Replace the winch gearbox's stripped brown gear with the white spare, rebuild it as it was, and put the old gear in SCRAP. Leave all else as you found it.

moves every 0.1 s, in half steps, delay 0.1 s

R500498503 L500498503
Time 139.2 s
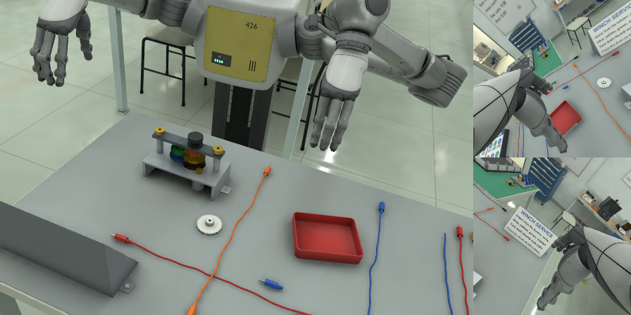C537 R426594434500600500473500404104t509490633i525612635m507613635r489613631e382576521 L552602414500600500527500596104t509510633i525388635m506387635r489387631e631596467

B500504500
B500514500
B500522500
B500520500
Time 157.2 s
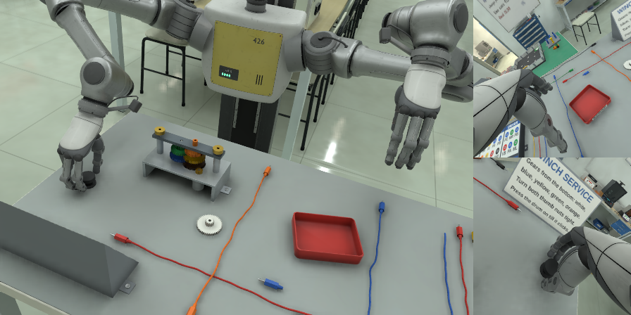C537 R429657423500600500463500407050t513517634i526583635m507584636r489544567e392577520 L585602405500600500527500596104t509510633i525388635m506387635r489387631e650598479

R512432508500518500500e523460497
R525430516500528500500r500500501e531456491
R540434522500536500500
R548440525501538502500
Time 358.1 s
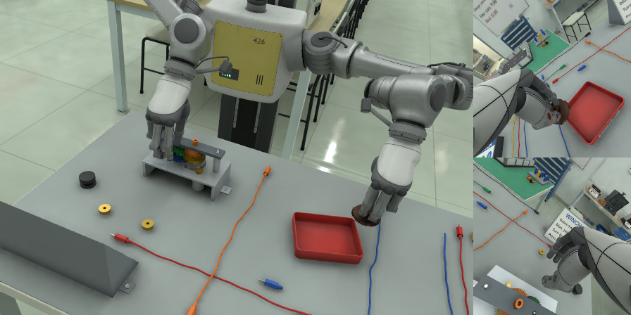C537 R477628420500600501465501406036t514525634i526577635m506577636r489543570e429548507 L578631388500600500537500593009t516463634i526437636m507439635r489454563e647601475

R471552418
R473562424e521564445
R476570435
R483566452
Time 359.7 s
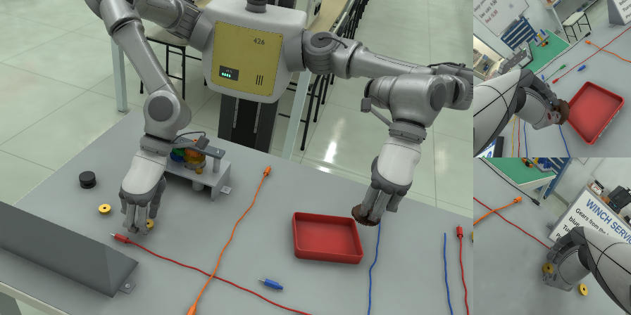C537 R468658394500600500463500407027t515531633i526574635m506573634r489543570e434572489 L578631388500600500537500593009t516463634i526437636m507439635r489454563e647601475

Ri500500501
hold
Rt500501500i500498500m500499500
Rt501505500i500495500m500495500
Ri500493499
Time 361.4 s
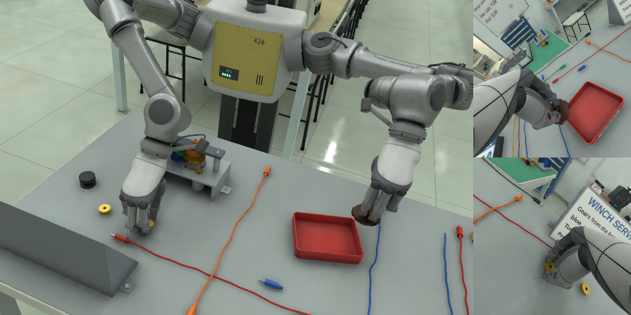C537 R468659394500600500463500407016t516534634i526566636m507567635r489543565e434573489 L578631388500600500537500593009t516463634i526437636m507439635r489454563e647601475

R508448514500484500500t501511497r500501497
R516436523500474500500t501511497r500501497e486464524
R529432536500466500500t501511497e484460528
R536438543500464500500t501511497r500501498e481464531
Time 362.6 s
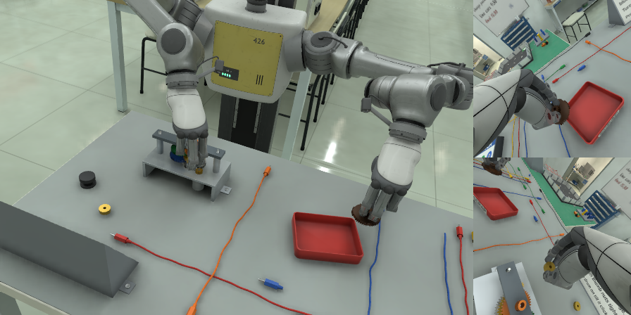C537 R489631416500600500527500404016t516534634i526565635m507567635r489547560e424555505 L578631388500600500537500593009t516463634i526437636m507439635r489454563e647601475

R543482550502462499500t500511497e492500506
R541486549500462500500t500511497e492504503
R534494539500464500500t500511497e492510496
R526500530502470499500t500511497e493516491
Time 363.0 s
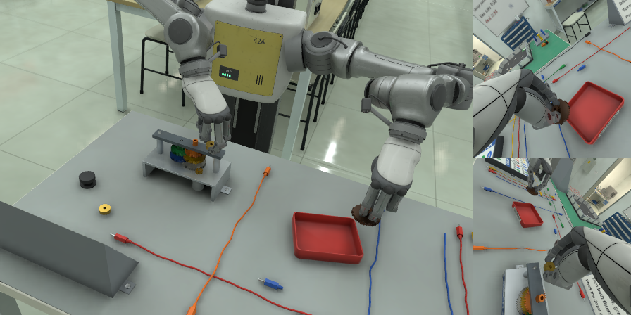C537 R499627427499600499555500417016t516534634i526565635m507567635r489547560e422554507 L578631388500600500537500593009t516463634i526437636m507439635r489454563e647602475

R515512519502478499500t500511497e493520488
R506520511502482499500t500511497e494524487
R501514504500466500500t500511497
R498504501500446500500t500511497
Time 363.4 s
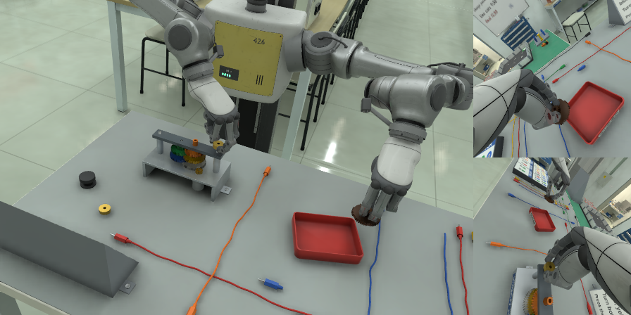C537 R502630430500600500569500427016t516534634i526565635m507567635r489547560e420557506 L578631388500600500537500593009t516463634i526437636m507439635r489454563e647601475

R496498501502434499500t500511497
R497498502502436499500t500511497
R500498503500458497500t500511497
R500498503500482500500t500511497
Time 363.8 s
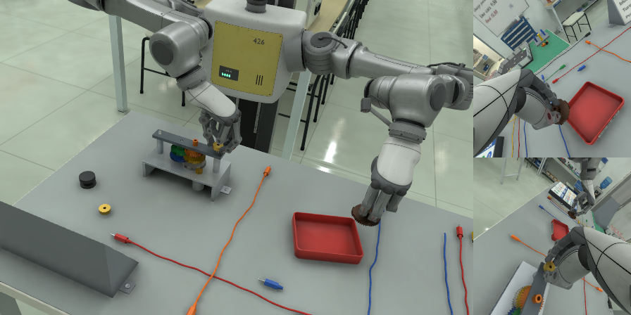C537 R502630430500600500591500459016t516534634i526565635m507567635r489547560e416571500 L578631388500600500537500593009t516463634i526437636m507439635r489454563e647602475

R501498504500496500500t500511497
Rt500511497
Rt500511497
R497500502t500511497
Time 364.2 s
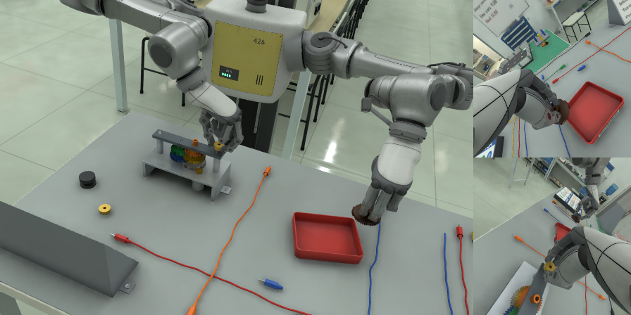C537 R502630430501600500594499467016t516534634i526565635m507567635r489547560e416574498 L578631388500600500537500593009t516463634i526437636m507439635r489454563e647601475

R497502505498502501500t500511497
R498502504t500511497
R500502500t500511497
R500502500t500511497
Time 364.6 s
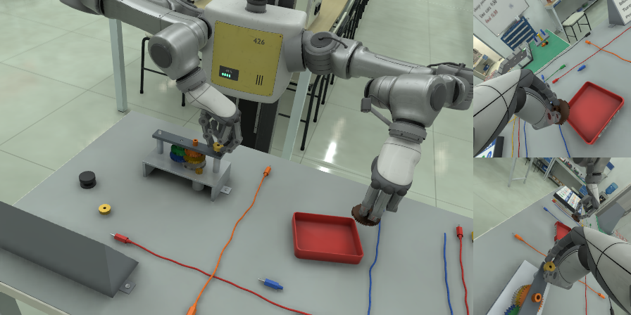C537 R502631430500600499594500466016t516534634i526565635m507567635r489547560e415573498 L578631388500600500537500593009t516463634i526437636m507439635r489454563e647602475

R498504501t500511497
R498502504500500500500t500511497
R498502504t500511497
Rt500511497
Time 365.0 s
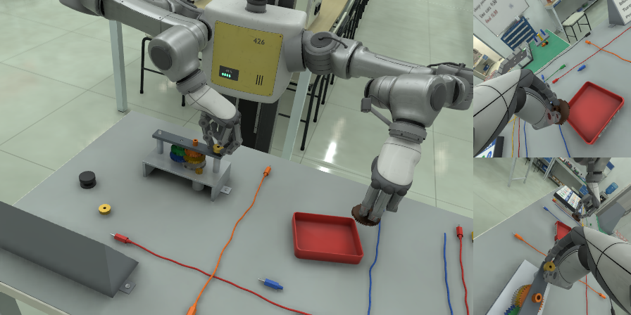C537 R502632430500600500594500466016t516534634i526565635m507567635r489547560e415574498 L578631388500600500537500593009t516463634i526437636m507439635r489454563e647602475

Rt500511497
Rt500511497
Rt500511497
R500500503500506500500t500513496i499494498m500494498e506490501
R500500503500536500500t501516495i499493497m500493497e508456517
R500500503500568500500t501517495m500493497
R500498503500584500500t501517495i498493498e549390543
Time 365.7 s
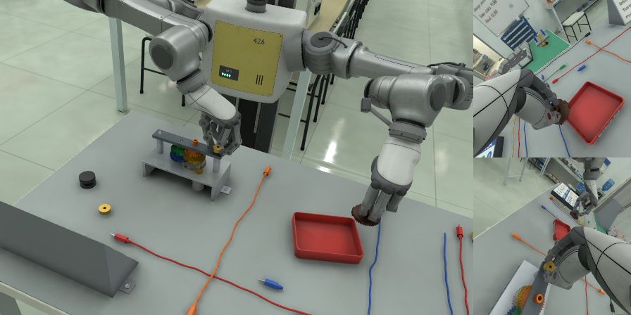C537 R502632430500600500590500457016t516534634i526565635m507566635r489547560e416570500 L578631388500600500537500593009t516463634i526437636m507439635r489454563e647601475

R500498503500584500500t501517495
R500498503498584501500t501516495
R498500504498592501500t501516495e554458503
R500500503497604500500t501516495
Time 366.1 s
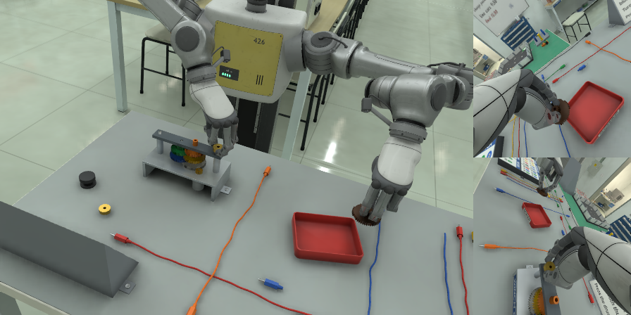C537 R502632430500600501550501414015t516534634i526565635m507567635r489547560e427550508 L578631388500600500537500593009t516463634i526437636m507439635r489454563e647602475

R500498503497610500500t500516495e588470486
R500498503498612501500t500516495
R500498500498612501500t500516495i498492497e626476482
R498498501498612501500t500516495
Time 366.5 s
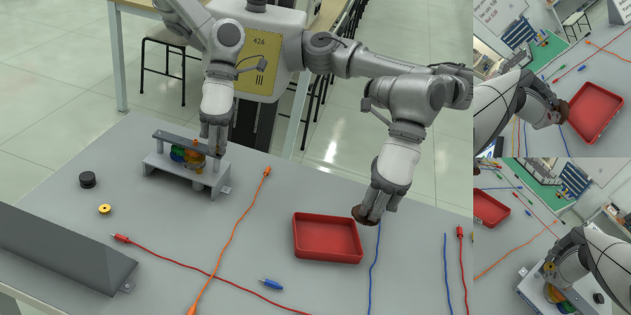C537 R502632430501600500477500403015t516534634i526565635m507567635r489547560e442544506 L578631388500600500537500593009t516463634i526437636m507439635r489454563e647602475

R498498501500614503500t501516495
R498498501501614502500t501517495e619522470
R498498501501612502500t501517495i499493498m500493498
R500498503501612502500t501517495
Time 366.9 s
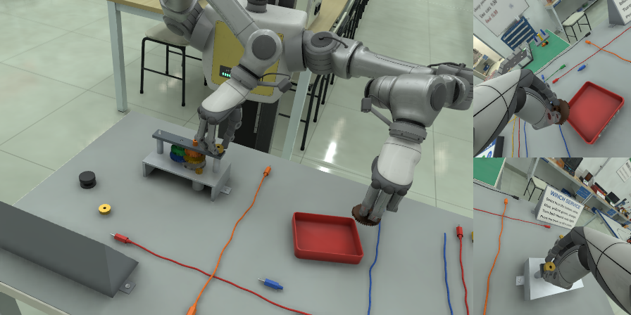C537 R502632430501600500419500441016t516534634i525565635m507566635r489547560e466543502 L578631388500600500537500593009t516463634i526437636m507439635r489454563e647601475

R500498503501612502500t501517495e561574449
R500498503501608502500t501517495e539584446
R498498504501576502500t500516495
R498498504501534502500t500516495
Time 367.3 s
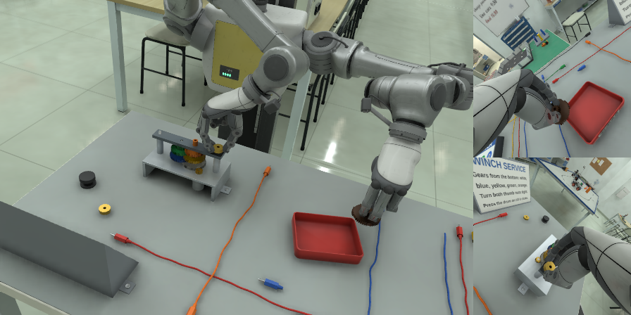C537 R502632430500600499403500525015t516534634i526565635m507567635r489547560e479555494 L578631388500600500537500593009t516463634i526437636m507439635r489454563e647601475

Rt500516495
Rt500516495
Rt500514496i498493498m500494497
Rt500506498i499497499m500497499
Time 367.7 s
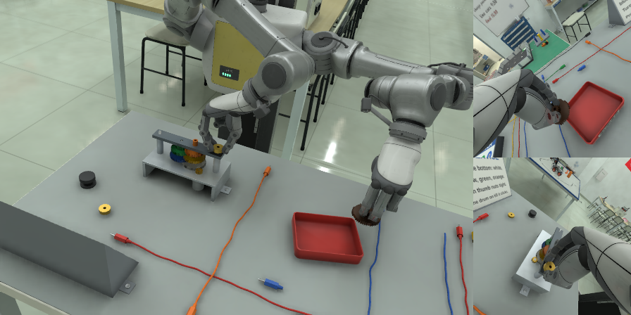C537 R502632430499600500408499539015t516534634i526565635m507567635r489547560e481558492 L578631388500600500537500593009t516463634i526437636m507439635r489454563e647601475

R500496503499496498500t500499500i500501500m500501500
R500496503499478498500
R498496504500456500500i500501500m500501500
R498496504500430500500t500499500
R500496503500408500500t500498500i500502500m500502500
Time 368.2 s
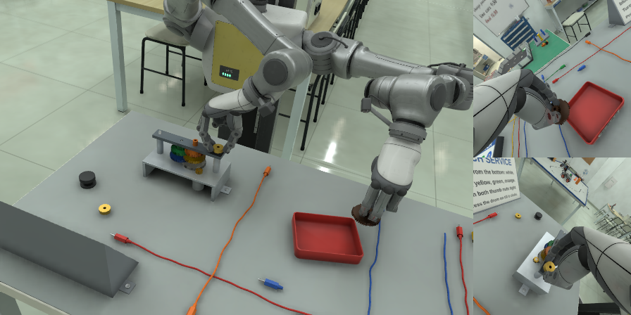C537 R502631430500600500403500524019t516532634i526567635m507569636r489547560e478556493 L578631388500600500537500593009t516463634i526437636m507439635r489454563e647601475

R498498504500394500500t499496500i500504500m500504500
R498498504499390498500e416466526
R498498504499390498500t500499500i500504500r500499503
R500498503499390498500r500499505
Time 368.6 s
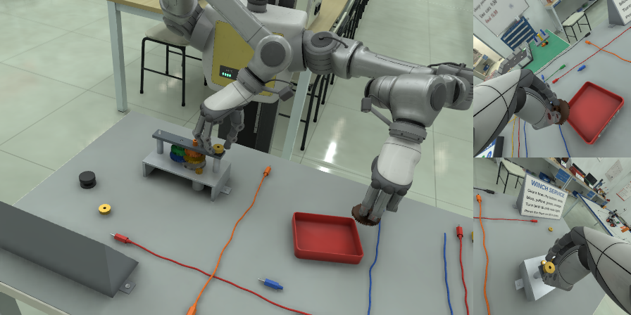C537 R502631430499600500411499455026t515528634i526570635m507572636r489547560e464548498 L578631388500600500537500593009t516463634i526437636m507439635r489454563e647601475

R500500503502390499500r500499506e387508518
R498498504502390499500r500499506
R497498505500392497500i499500500r500499505e383532516
R497498505499390496500r500498504
